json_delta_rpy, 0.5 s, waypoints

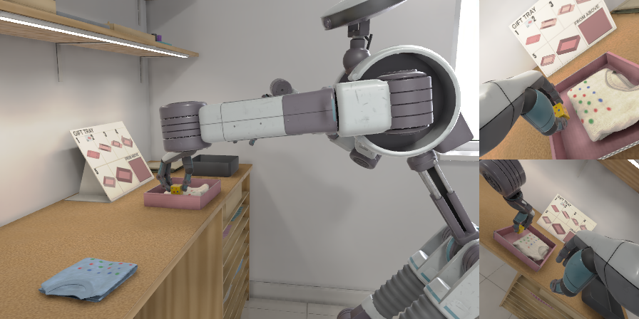R 519 -525 212, 14 2 -99, 98 10 14, 45, tips 21 25 153, 30 91 155, 6 91 155. L 726 -284 70, 0 0 -100, -100 8 0, 31, tips 22 -31 153, 30 -83 154, 6 -83 154. Base. Camera 281 1144 428, 15 -97 -17, -99 -15 0

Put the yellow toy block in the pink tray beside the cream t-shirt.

{"right": {"position": {"x": -0.1, "y": 0.0, "z": -0.4}, "thumb": {"thumb_x": 0.1, "thumb_y": -0.3, "thumb_z": 0.0}, "index": {"index_x": 0.0, "index_y": 0.1, "index_z": 0.0}, "middle": {"middle_x": 0.0, "middle_y": 0.1, "middle_z": 0.0}}, "left": {"position": {"x": -0.5, "y": -0.7, "z": -29.6}, "grip": 0.14, "thumb": {"thumb_x": 0.9, "thumb_y": -12.6, "thumb_z": -2.5}, "index": {"index_x": -0.3, "index_y": 9.0, "index_z": -2.1}, "middle": {"middle_x": 0.2, "middle_y": 5.0, "middle_z": -1.7}}, "base": {"forward": -0.1, "left": 0.1, "turn_left": 0.0}}
